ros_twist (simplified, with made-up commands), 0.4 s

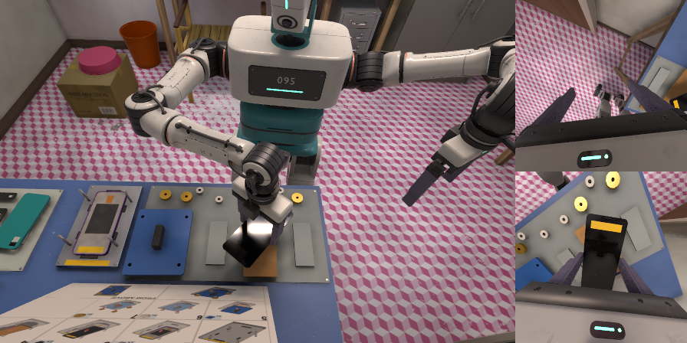R 491 -31 99, 1 0 -100, 55 83 0, 86. L 399 354 216, 0 0 -100, 58 -82 0, 128. Base. Camera 797 -23 743, -60 -4 -80, -10 99 3

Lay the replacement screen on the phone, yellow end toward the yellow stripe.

right_twist: {linear: {x: -0.006, y: -0.232, z: 0.007}, angular: {x: 0.00, y: 0.00, z: -1.32}}
right_gripper: {position: 0.082}
left_twist: {linear: {x: 0.000, y: 0.000, z: 0.000}, angular: {x: 0.00, y: 0.00, z: 0.00}}
left_gripper: {position: 0.128}
cmd_vel: {linear: {x: 0.000, y: 0.000}, angular: {z: 0.000}}
